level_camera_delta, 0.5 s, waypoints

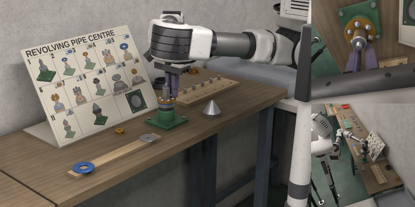R 43 567 1529, 0 100 0, -72 0 69, 11. Base. Camera 1524, -1 37 93, 100 2 0

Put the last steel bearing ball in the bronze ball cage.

R500500500500499501515 B500500500
